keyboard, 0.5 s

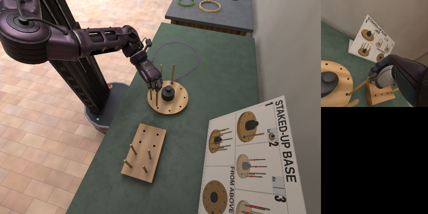R -9 457 363, 16 97 -18, 64 -24 -73, 0, tips 13 31 104, 20 44 105, 6 44 105, -8 34 51, -18 34 46. Base. Camera 628, 1 86 52, 100 -1 0

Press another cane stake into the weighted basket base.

> d3 f5 x1
